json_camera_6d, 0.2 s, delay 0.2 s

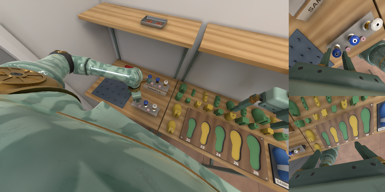R 402 75 349, 0 51 86, 84 46 -27, 110. L -46 14 627, 3 50 87, 20 85 -49, 35. Base. Head 32 59. Camera 631, 0 -51 -86
{"right": {"position": [0.402, 0.075, 0.349], "rotation": [0.537, -0.724, 0.432, 0.843, 0.462, -0.275], "gripper": 0.110}, "left": {"position": [-0.046, 0.014, 0.627], "rotation": [0.979, -0.191, 0.071, 0.200, 0.846, -0.493], "gripper": 0.035}, "base": [0.000, 0.000, 0.000], "head": [0.566, 1.034]}

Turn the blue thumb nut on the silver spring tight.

{"right": {"position": [0.402, 0.075, 0.349], "rotation": [0.537, -0.725, 0.431, 0.843, 0.462, -0.275], "gripper": 0.110}, "left": {"position": [-0.046, 0.015, 0.627], "rotation": [0.377, -0.808, 0.453, 0.926, 0.313, -0.212], "gripper": 0.035}, "base": [0.000, 0.000, 0.000], "head": [0.566, 1.034]}
